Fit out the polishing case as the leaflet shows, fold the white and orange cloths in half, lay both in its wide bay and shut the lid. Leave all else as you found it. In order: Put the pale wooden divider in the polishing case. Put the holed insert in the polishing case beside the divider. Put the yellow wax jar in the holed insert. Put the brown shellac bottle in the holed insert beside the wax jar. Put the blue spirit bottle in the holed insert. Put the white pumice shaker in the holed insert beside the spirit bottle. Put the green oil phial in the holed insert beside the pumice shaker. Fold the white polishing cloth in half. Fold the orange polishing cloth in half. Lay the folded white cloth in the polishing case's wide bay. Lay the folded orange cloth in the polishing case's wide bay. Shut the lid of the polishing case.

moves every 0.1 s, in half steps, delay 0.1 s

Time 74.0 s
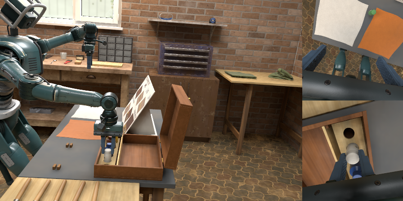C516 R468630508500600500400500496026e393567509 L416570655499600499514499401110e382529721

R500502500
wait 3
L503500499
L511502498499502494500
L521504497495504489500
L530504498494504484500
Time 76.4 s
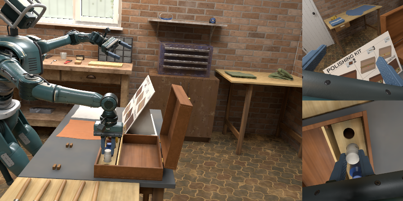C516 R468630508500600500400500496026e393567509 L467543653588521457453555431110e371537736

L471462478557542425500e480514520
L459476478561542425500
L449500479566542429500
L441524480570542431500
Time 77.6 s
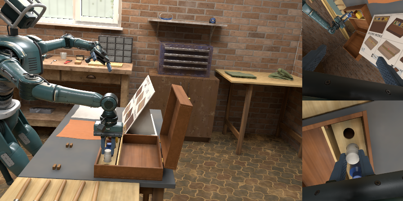C516 R468630508500600500400500496026e393567509 L433573656529547416574545551110e356545747

L459606591568542480500e482508509
L464594598564538487500e482512509
L468582603559536491500e483508508
L469570604557534494500e483506508
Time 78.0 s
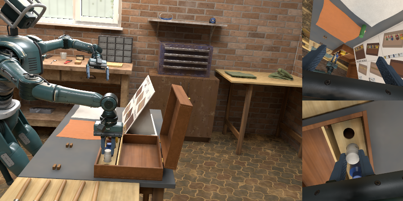C516 R468630508500600500400500496026e393567509 L424595677516580442592509538110e351547749

L473556599552528498500e487504506
L474544593547524502500e487502506
L476536587543522504500e493506503
L478526577537518505500
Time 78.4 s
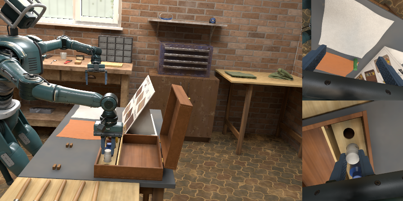C516 R468630508500600500400500496026e393567509 L418607699507596473598498518110e348548751

L482518567531516504500
L485512555526512505500
L487510544520508506500
L492506531514506504500
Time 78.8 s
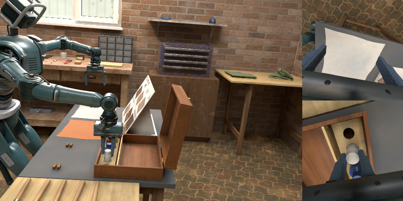C516 R468630508500600500400500496026e393567509 L413611714501600496600500505110e347548751

L495502518509504501500
hold
hold
hold
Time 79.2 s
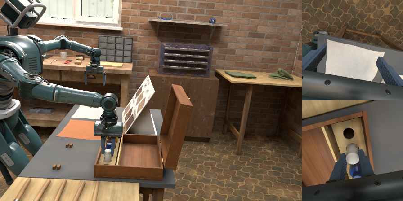C516 R468630508500600500400500496026e393567509 L412612716500600500600500504110e346548751

hold
R500502500500500500516
hold
hold
hold
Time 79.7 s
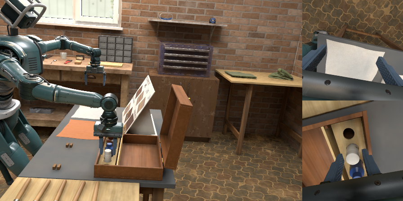C516 R468631508500600500400500496042e393567509 L413612716500600500600500504110e346548751

hold
R500484500
R499464502
R497456522
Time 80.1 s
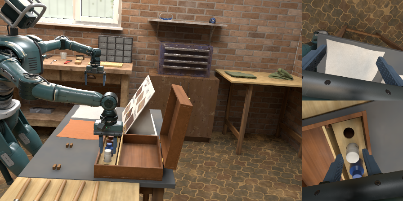C516 R468626509500600500400500497042e392566508 L413612716500600500600500504110e346548751

R492458552
R489472579
R486488594
R484500600
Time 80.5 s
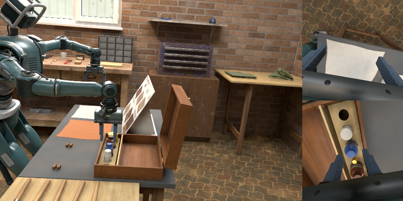C516 R465620527500600499400500496042e392564507 L413612716500600500600500504110e346548751

R484502600
R483502602
R485500603502500501503
R486500601
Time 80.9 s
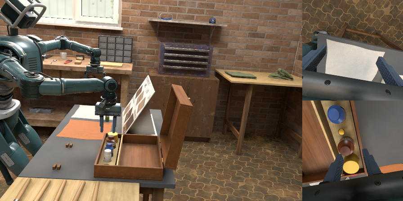C516 R462621547500600499400500497045e395566511 L413612716500600500600500504110e346548751

R486500601
R484502600
R484500600
R486500601
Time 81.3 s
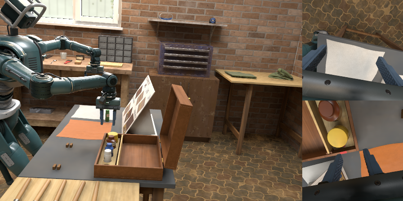C516 R458621569500600500400500497045e402568519 L413612716500600500600500504110e346548751

R486500601
R484500600
R485500603
R486500601
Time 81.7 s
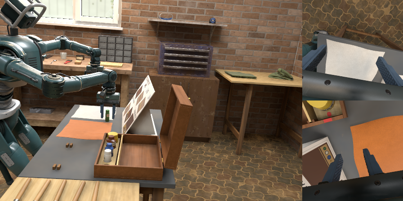C516 R455621592500600500400500497045e409570532 L413612716500600500600500504110e346548751

R485500598500500500503
R484500600
R486500601
R486500601
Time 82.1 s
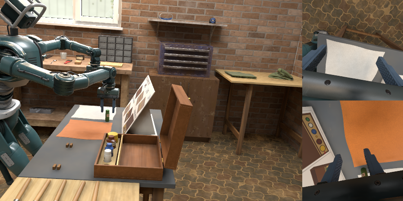C516 R451621617500600499400500497048e414570549 L413612716500600500600500504110e346548751

R486500601
R486500597
R486500589
R491504568
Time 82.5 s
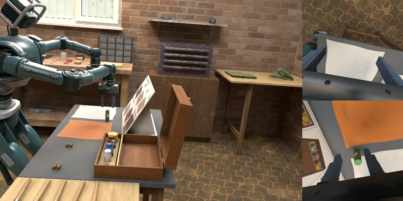C516 R448621636500600499400500497048e416570568 L413612716500600500600500504110e346548751

R495510544
R497508522
R497504508
hold
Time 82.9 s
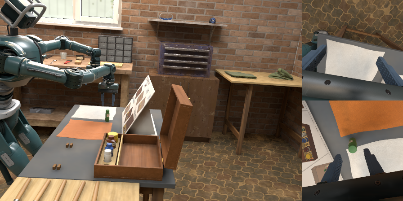C516 R447622642500600499400500497048e415570574 L413612716500600500600500504110e346548751

hold
R501516498
R501534498500500500495
R499538497
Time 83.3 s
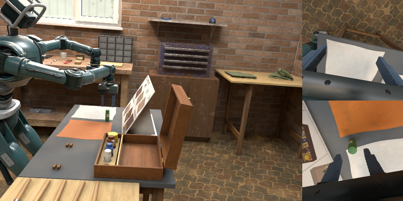C516 R447626642500600500400500497048e415572574 L413612716500600500600500504110e346548751

R499532497500500500490
R501526498
R500518500
R499510502
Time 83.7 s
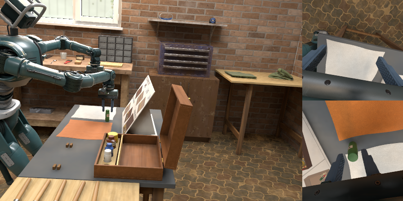C516 R447632642500600500400500497038e414575574 L413612716500600500600500504110e346548751

hold
hold
R500500500500500500478
hold
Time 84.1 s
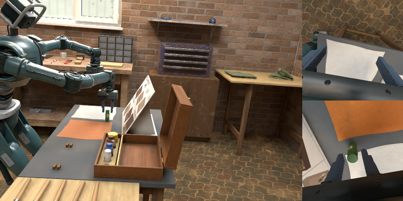C516 R447632642500600500400500497036e414575574 L413612716500600500600500504110e346548751

hold
hold
hold
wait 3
R500476500
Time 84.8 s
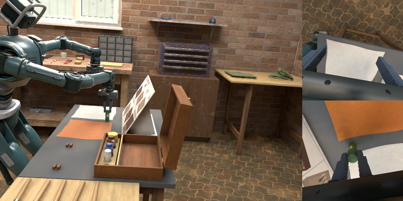C516 R447632642500600500400500497020e414575574 L413612716500600500600500504110e346548751

R500452500
R501426498
R502410497
R503410481
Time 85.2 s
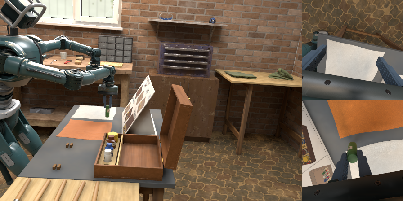C516 R447617641500600500400500497020e416567573 L413612716500600500600500504110e346548751

R506426458
R511456428
R512486405
R513500393
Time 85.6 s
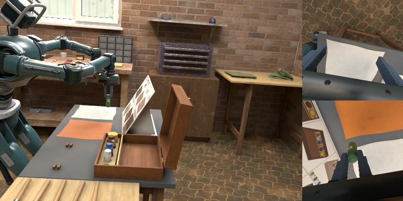C516 R449606630501600500400501497020e417563559 L413612716500600500600500504110e346548751

R515502395
R515500395
R515500395
R515502395
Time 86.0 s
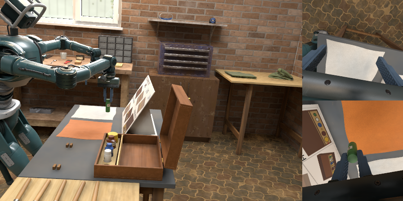C516 R452607606501600500400500497020e413563540 L413612716500600500600500504110e346548751

R515502395
R515500395
R515500395
R515500395
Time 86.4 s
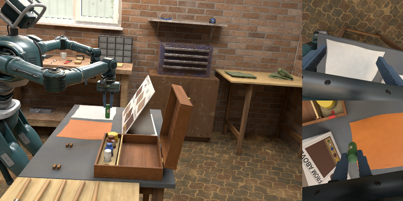C516 R456607582500600500400500497020e406563524 L413612716500600500600500504110e346548751

R516500393
R516500396
R516500396
R516500393
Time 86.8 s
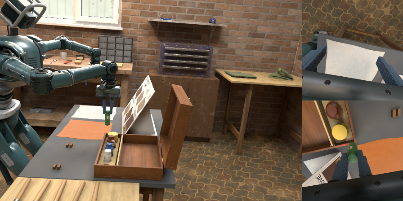C516 R460607556500600500400500496020e398562513 L413612716500600500600500504110e346548751

R515500395
R515500395
R516500396
R516500393
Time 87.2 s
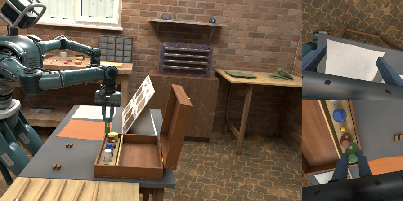C516 R463607535500600500400500497020e392561508 L413612716500600500600500504110e346548751

R516500393
R516500393
R516500396
R514508411
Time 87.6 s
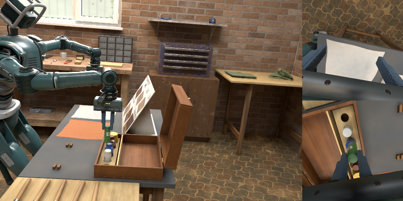C516 R466607511499600500400499497020e392560507 L413612716500600500600500504110e346548751

R510520430
R508540459
R503556488
R501556498
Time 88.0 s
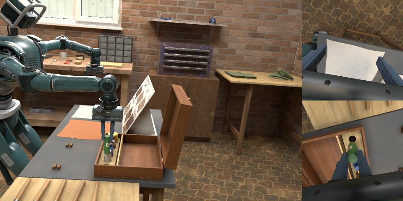C516 R468614498499600500400499497020e394562509 L413612716500600500600500504110e346548751

R500544500
R500524500
hold
R501500503
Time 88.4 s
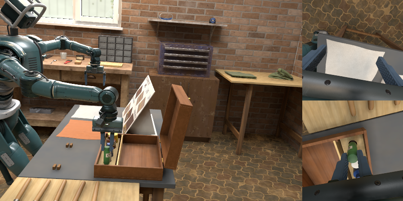C516 R468622498499600500400499497020e394564509 L413612716500600500600500504110e346548751

hold
hold
R499504502
R499508502
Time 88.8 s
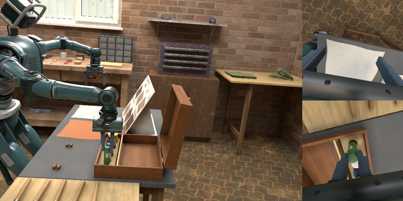C516 R468622499500600500400500496020e394564509 L413612716500600500600500504110e346548751

R499510502
R499512502
R500512500
R500510500
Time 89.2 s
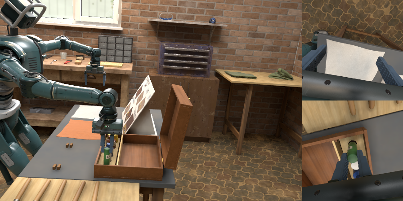C516 R468624499499600500400499497020e394565509 L413612716500600500600500504110e346548751

R500510500
R500510500498500499500
R500510500
R500512500
